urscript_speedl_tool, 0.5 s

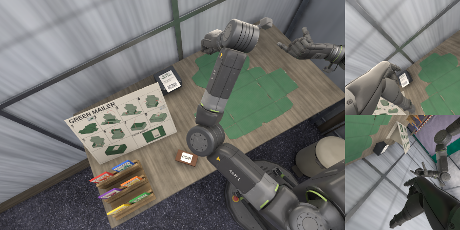R 394 680 593, -49 -10 87, -87 4 -49, 72, tips 15 -12 123, 16 105 124, 6 44 75, -10 40 66, -21 39 60. L 89 617 484, 0 100 0, 45 0 -89, 72, tips 15 12 123, 16 -105 124, 6 -44 74, -10 -40 66, -21 -39 60. Base. Camera 1008, -11 92 39, 99 11 0

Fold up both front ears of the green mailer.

speedl(in_tool([0.246, -0.053, -0.052, 0.67, 1.44, 0.90]), a=5) # right
rq_move(66) # right
set_thumb([0.000, 0.000, 0.000]) # right
set_index([0.000, 0.000, 0.000]) # right
set_middle([0.000, 0.000, 0.000]) # right
set_ring([0.000, 0.000, 0.000]) # right
set_little([0.000, 0.000, 0.000]) # right
speedl(in_tool([0.000, 0.000, 0.000, 0.00, 0.00, 0.00]), a=5) # left
rq_move(65) # left
set_thumb([0.000, 0.000, 0.000]) # left
set_index([0.000, 0.000, 0.000]) # left
set_middle([0.000, 0.000, 0.000]) # left
set_ring([0.000, 0.000, 0.000]) # left
set_little([0.000, 0.000, 0.000]) # left
set_base([0.000, 0.000, 0.000])
